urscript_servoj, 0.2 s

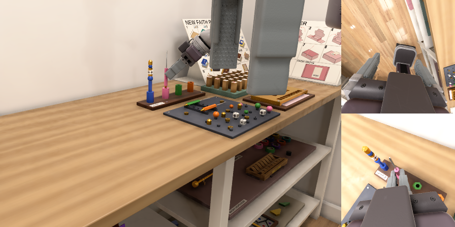R joints 57 62 22 88 -51 -40 9, 421 -541 90, 70 -16 -70, -22 -97 0, 11. L joints 1 28 21 94 0 37 -1, 470 197 254, 0 0 -100, 0 -100 0, 94. Torso joints 838. Base. Camera 576 457 303, -15 -93 -33, -99 15 3
servoj([0.9972, 1.0820, 0.3827, 1.5310, -0.8890, -0.6990, 0.1611]) # right
rq_move(226) # right
servoj([0.0238, 0.4897, 0.3603, 1.6403, 0.0007, 0.6516, -0.0244]) # left
rq_move(0) # left
set_torso([0.838])
set_base([0.000, 0.000, 0.0000])

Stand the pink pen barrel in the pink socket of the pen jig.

servoj([0.9989, 1.1089, 0.3867, 1.5086, -0.8806, -0.7047, 0.1491]) # right
rq_move(233) # right
set_base([0.000, 0.000, 0.0003])
